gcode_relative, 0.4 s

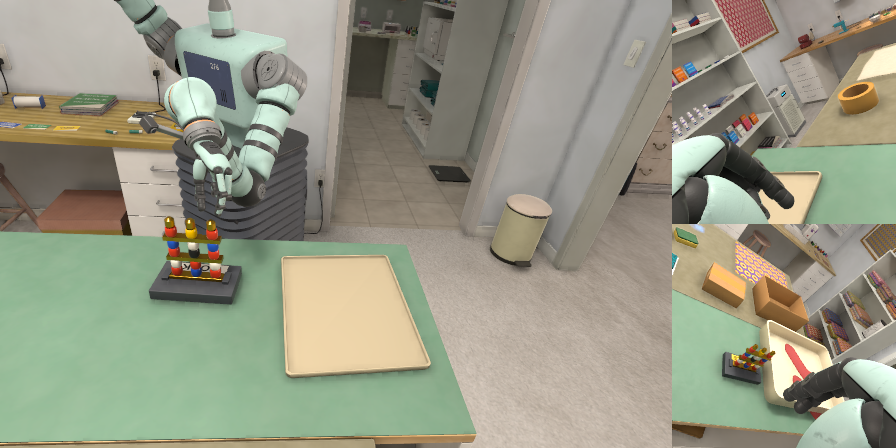R 405 4 474, 0 0 -100, 100 0 0, 81, tips 13 -10 103, 18 89 104, 3 90 105. L 499 451 182, 35 17 -92, -3 -98 -19, 18, tips 13 -18 104, 13 -61 105, 5 -37 62. Base. Camera 882 936 536, -73 -44 -53, -56 82 9

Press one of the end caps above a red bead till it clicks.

T2 G91 G1 X-0.8 Y-1.8 Z-0.1 A7.0 B11.0 C1.6 S18.2
